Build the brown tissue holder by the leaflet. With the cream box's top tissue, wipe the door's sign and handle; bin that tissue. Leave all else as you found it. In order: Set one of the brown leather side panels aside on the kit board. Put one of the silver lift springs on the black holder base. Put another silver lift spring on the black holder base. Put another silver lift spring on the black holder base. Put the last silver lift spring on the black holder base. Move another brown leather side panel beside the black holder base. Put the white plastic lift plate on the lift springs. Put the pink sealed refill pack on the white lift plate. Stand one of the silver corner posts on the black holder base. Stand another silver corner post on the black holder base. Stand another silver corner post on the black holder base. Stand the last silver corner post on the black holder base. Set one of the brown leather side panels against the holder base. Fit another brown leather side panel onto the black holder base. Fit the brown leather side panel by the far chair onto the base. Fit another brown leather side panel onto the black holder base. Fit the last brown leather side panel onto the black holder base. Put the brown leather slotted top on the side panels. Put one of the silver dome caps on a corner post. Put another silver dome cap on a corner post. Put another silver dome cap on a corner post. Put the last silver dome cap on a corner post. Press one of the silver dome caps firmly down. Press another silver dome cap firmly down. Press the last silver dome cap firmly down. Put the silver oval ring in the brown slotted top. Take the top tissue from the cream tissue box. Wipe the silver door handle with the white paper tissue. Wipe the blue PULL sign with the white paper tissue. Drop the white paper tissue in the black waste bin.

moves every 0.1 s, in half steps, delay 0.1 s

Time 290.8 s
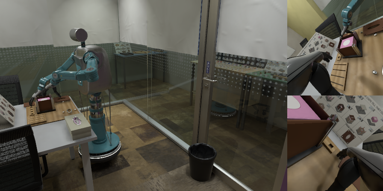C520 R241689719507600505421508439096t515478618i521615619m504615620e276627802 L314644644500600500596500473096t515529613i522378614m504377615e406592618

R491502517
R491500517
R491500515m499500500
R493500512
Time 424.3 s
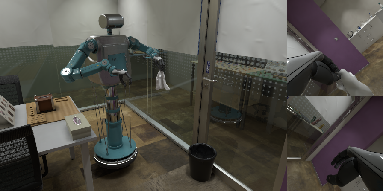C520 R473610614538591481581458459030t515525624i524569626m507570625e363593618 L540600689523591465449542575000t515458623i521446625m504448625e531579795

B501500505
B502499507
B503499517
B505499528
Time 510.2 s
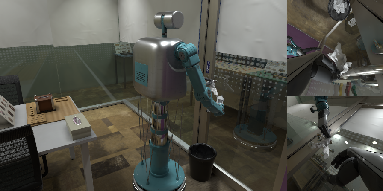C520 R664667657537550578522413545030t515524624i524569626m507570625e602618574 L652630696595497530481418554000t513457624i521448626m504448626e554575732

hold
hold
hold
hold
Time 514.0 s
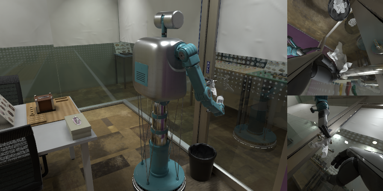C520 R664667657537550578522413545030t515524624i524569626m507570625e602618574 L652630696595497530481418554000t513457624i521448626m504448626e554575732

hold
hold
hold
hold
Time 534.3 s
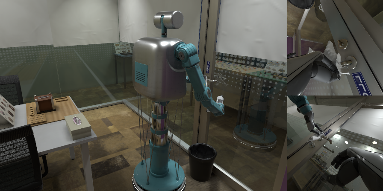C520 R663666657537550578522413545030t515524624i524569626m507570625e602618574 L644626717582450529443421525000t513458625i520450625m504449626e541586734

L535502448
L535502446
L535502446e538510464
L535502450e538508464
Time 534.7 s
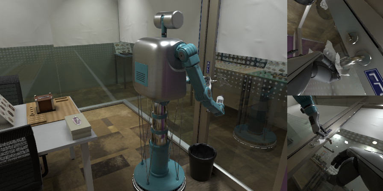C520 R664667657537550578522413545030t515524624i524569626m507570625e602618574 L650626706582450529443421525000t513458625i520450625m504449626e547589728

L530502456
L510504491
L490502531
L475502555
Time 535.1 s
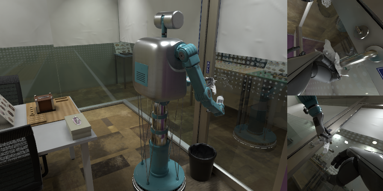C520 R664667656537550578522413545030t515524624i524569626m507570625e602619574 L652626702582450529444421525000t513458625i520450625m504449626e551590724

L471502562
L473504560
L473502560e472484530
L473502560
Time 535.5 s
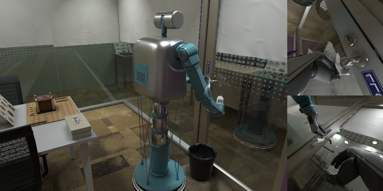C520 R664667656537550578522413545030t515524624i524569626m507570625e602619574 L647626712582450529444421525000t513458625i520450625m504449626e545588730

L479502551
L497502514
L519502477
L532502454
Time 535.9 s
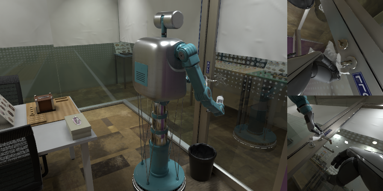C520 R663666657537550578522413545030t515524624i524569626m507570625e602618574 L644626717582450529443421525000t513458625i520450625m504449626e541586734

L535502448
L535502446
L535502448e538508466
L533504450
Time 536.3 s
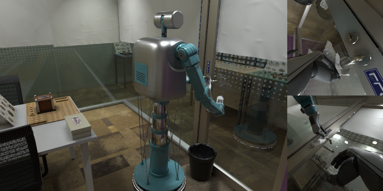C520 R664667657537550578522413545030t515524624i524569626m507570625e602618574 L650626706582450529443421525000t513458625i520450625m504449626e547589728

L530502456
L510504491i500508497
L490502531
L475504555
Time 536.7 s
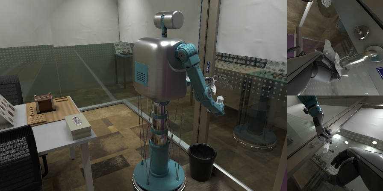C520 R664667656537550578522413545030t515524624i524569626m507570625e602618574 L652626702582450529443421525000t513458625i521450625m504449626e550590724

L473502560
L473502560e470484534
L473502560e472482532
L473502558
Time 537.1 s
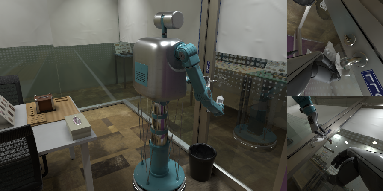C520 R664667657537550578522413545030t515524624i524569626m507570625e602618574 L647626712582450529444421525000t513458625i521450625m504449626e545588730

L477504549
L497502516
L519502477
L532502454
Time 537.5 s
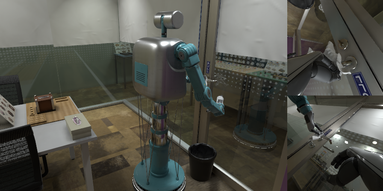C520 R663666657537550578522413545030t515524624i524569626m507570625e602618574 L644626716582450529443421525000t513458625i521450625m504450626e542587733

L533504446
L533504446
L535502448e538508466
L533502450
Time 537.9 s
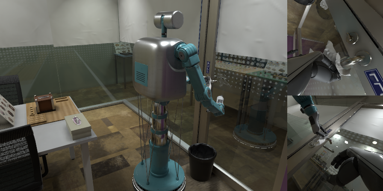C520 R664667657537550578522413545030t515524624i524569626m507570625e602618574 L650626706582450529443421525000t513458625i521451625m504450626e547589728

L531502452
L520502471
L511502489
hold
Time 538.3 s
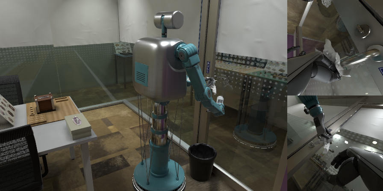C520 R664667657537550578522413545030t515524624i524569626m507570625e602619574 L654626699582450529443421524000t513458625i521451625m504450626e553591722

hold
hold
hold
hold
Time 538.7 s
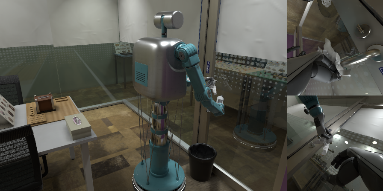C520 R664667657537550578522413545030t515524624i524569626m507570625e602619574 L654626698582450529443421524000t513458625i521451625m504450626e553591722

hold
hold
hold
hold
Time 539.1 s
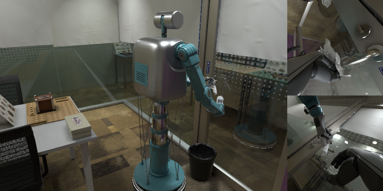C520 R664667657537550578522413545030t515524624i524569626m507570625e602619574 L654626698582450529443421524000t513458625i521451625m504450626e553591722

hold
hold
hold
hold
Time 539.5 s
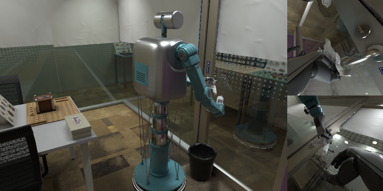C520 R664667657537550578522413545030t515524624i524569626m507570625e602619574 L654626698582450529443421524000t513458625i521451625m504450626e553591722

hold
hold
L500498500496500506500
L498492498491500515500
L502490500485500525500
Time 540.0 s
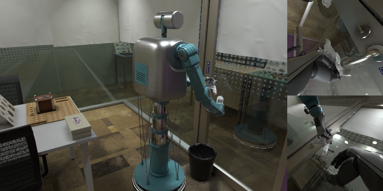C520 R664667657537550578522413545030t515524624i524569626m507570625e602619574 L654626698583452530445421525000t513458625i521450625m504450626e553590722

L506488502482500533500t503489497i499506498m501504498
L508488504478502539500t503490497i499505498e518434527
L510490505474502543500t503489496
L510492505474500545500t503487495i499507497m500505497
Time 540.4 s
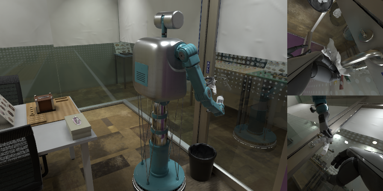C520 R664667657537550578522413545030t515524624i524569626m507570625e602618574 L656625699592480534467414538000t513458625i521450625m504449626e556577729

L510492505474500545500t503486495i499508497m500506497
L510492503476500541500t503484495i499509497
L510496505480500537500
L508502506485498527500
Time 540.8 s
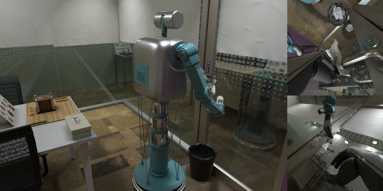C520 R664667657537550578522413545030t515524624i524569626m507570625e602618574 L658625700593515535494415553000t513458625i521450626m503450626e562559729

L506506506489498517500i499509496m501506497
Lt503486495i499508497
L502502502498500504500t503490497i500505498m501505498
Lt502491497m501504498
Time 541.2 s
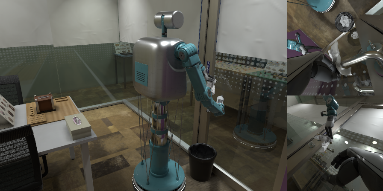C520 R664667657537550578522413545030t515524624i524569626m507570625e602618574 L659626701590526534502419558000t513458625i521450626m504449626e565555727

hold
Lt502490497i499505498m500505498
Lt502488496i499506497m500505497
hold
Lt503487496i499507497
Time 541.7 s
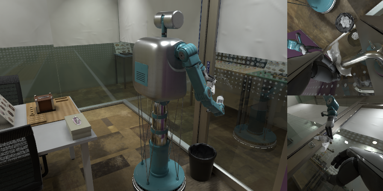C520 R664667657537550578522413545030t515524624i524569626m507570625e602618574 L659626701590527534503419558000t514458625i522450625m504450626e565554727

Lt503486495m501506497
Lt503485495i498508497
Lt503484495i498509497m500507497
hold
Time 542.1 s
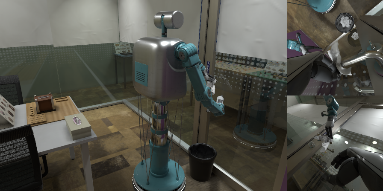C520 R664667657537550578522413545030t515524624i524569626m507570625e602618574 L659626701590527534503419558000t514458625i522450625m505449626e565554727

Lt503484494
Lt503487496i500507497m501505497
Lt503491497i500504498m501504498
hold
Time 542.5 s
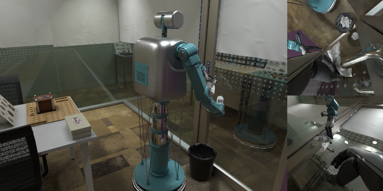C520 R664667657537550578522413545030t515524624i524569626m507570625e602618574 L659626701590527534503419558000t513458625i521451625m503450626e565554727

hold
Li499504499
hold
hold
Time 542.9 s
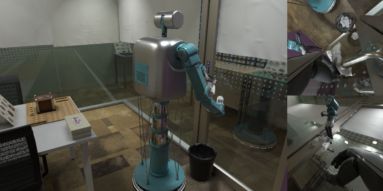C520 R664667657537550578522413545030t515524624i524569626m507570625e602618574 L659626701590527534503419558000t513459625i521451625m504450626e565554727

hold
hold
hold
hold
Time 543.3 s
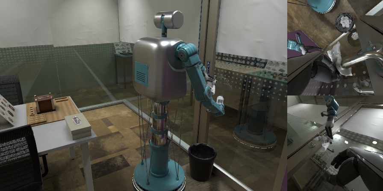C520 R664667657537550578522413545030t515524624i524569626m507570625e602618574 L659626701590527534503419558000t513459625i521451625m504450626e565554727

hold
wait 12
L487502521
L476502541
L471502554t503489497
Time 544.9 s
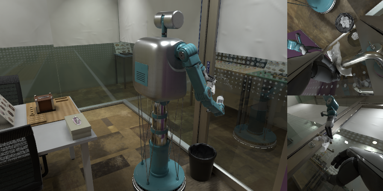C520 R664667657537550578522413545030t515524624i524569626m507570625e602618574 L658626703590527534503419558000t513459625i521451625m504450626e562554730

L471504556t503488497i499506498m501505498
L471504556t503487496i499507497m501505497
L471504556t503485495i499508497m501506497
L471504554t503484495i499508497
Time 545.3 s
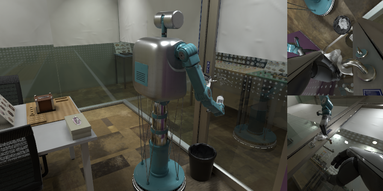C520 R664667657537550578522413545030t515524624i524569626m507570625e602618574 L652626713590527534503419559000t513458625i521450625m504450626e557552735

L474504545t504482494i499509496
L495504510
L517504473m501507496
L529504450
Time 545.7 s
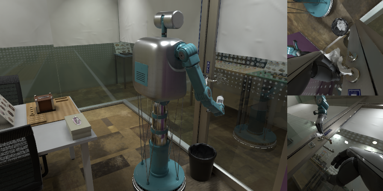C520 R664667657537550578522413545030t515524624i524569626m507570625e602618574 L648626720590527534502419559000t513458625i521451625m504450626e554551737

L531506446
L531506446
L529506448
L529506446
